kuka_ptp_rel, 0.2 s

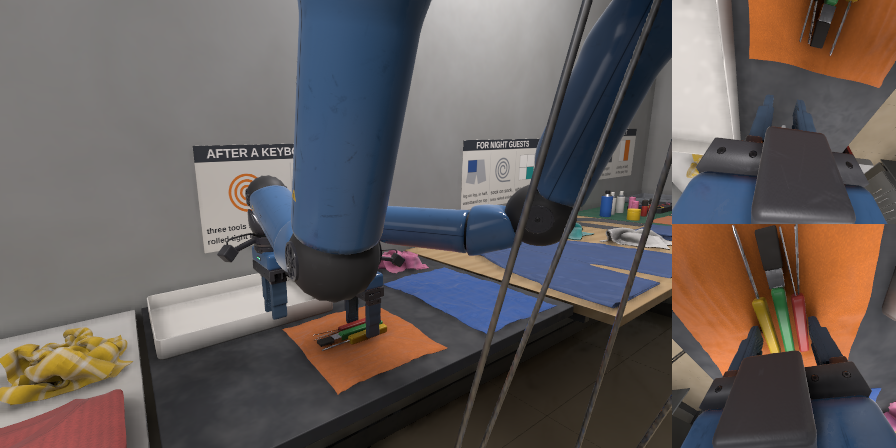R joints -27 12 78 0 -90 -63, 461 -22 24, 0 0 -100, 100 0 0, 67. L joints -8 11 91 0 -102 -82, 502 156 92, 0 0 -100, -100 0 0, 30. Torso joints 767. Base. Camera -127 381 388, 84 -50 -20, -51 -86 -4

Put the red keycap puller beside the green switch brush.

R: PTP_REL {A1 0.00, A2 0.02, A3 -0.09, A4 0.00, A5 0.06, A6 0.00}
R: GRIP(65.2)
